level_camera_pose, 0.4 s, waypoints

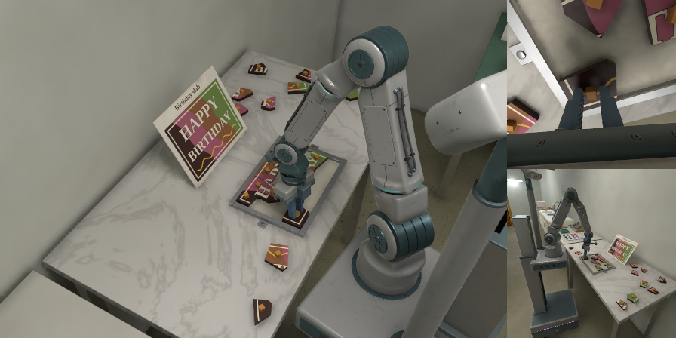R 111 1088 860, 10 99 -10, 70 0 71, 19. Base. Camera 1124, 0 73 68, 100 0 0
R528772465510599490570500571019 B500500500

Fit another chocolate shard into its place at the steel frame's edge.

R528745465500600500570500571019
